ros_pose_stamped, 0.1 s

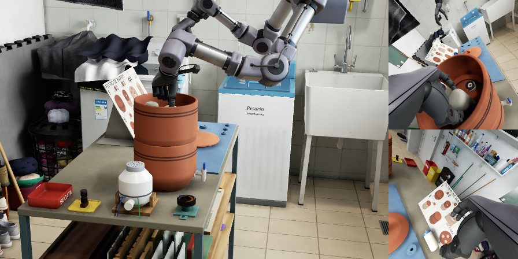R 531 -349 385, 0 0 -100, 94 35 0, 66, tips 15 6 125, 24 87 126, 5 87 126, -11 40 66, -27 38 59. L 514 347 291, 1 0 -100, -29 96 -1, 28, tips 14 -17 124, 23 -74 125, 5 -45 62, -12 -43 55, -28 -40 51. Base. Camera 344 2094 754, 5 -96 -29, -100 -5 2
right_pose: {position: {x: 0.5308, y: -0.3492, z: 0.3853}, orientation: {x: -0.570, y: -0.821, z: 0.000, w: 0.000}}
right_gripper: {position: 0.0662}
right_thumb: {thumb_x: 0.0154, thumb_y: 0.0063, thumb_z: 0.1246}
right_index: {index_x: 0.0242, index_y: 0.0875, index_z: 0.1255}
right_middle: {middle_x: 0.0050, middle_y: 0.0875, middle_z: 0.1257}
right_ring: {ring_x: -0.0113, ring_y: 0.0400, ring_z: 0.0660}
right_little: {little_x: -0.0270, little_y: 0.0376, little_z: 0.0593}
left_pose: {position: {x: 0.5141, y: 0.3472, z: 0.2913}, orientation: {x: -0.148, y: 0.989, z: -0.002, w: 0.003}}
left_gripper: {position: 0.0277}
left_thumb: {thumb_x: 0.0145, thumb_y: -0.0169, thumb_z: 0.1243}
left_index: {index_x: 0.0229, index_y: -0.0741, index_z: 0.1254}
left_middle: {middle_x: 0.0050, middle_y: -0.0450, middle_z: 0.0625}
left_ring: {ring_x: -0.0118, ring_y: -0.0430, ring_z: 0.0554}
left_little: {little_x: -0.0277, little_y: -0.0399, little_z: 0.0508}
base: {forward: 0.0000, left: 0.0000, turn_left: 0.000}

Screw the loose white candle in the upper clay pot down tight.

right_pose: {position: {x: 0.5304, y: -0.3496, z: 0.3855}, orientation: {x: -0.570, y: -0.821, z: 0.000, w: 0.001}}
right_gripper: {position: 0.0659}
right_thumb: {thumb_x: 0.0154, thumb_y: 0.0058, thumb_z: 0.1246}
right_index: {index_x: 0.0243, index_y: 0.0873, index_z: 0.1255}
right_middle: {middle_x: 0.0050, middle_y: 0.0876, middle_z: 0.1257}
right_ring: {ring_x: -0.0113, ring_y: 0.0399, ring_z: 0.0659}
right_little: {little_x: -0.0272, little_y: 0.0374, little_z: 0.0592}
left_pose: {position: {x: 0.5139, y: 0.3460, z: 0.2910}, orientation: {x: -0.101, y: 0.995, z: -0.003, w: -0.001}}
left_gripper: {position: 0.0126}
left_thumb: {thumb_x: 0.0169, thumb_y: -0.0348, thumb_z: 0.1212}
left_index: {index_x: 0.0215, index_y: -0.0575, index_z: 0.1216}
left_middle: {middle_x: 0.0050, middle_y: -0.0443, middle_z: 0.0630}
left_ring: {ring_x: -0.0116, ring_y: -0.0427, ring_z: 0.0556}
left_little: {little_x: -0.0275, little_y: -0.0401, little_z: 0.0507}
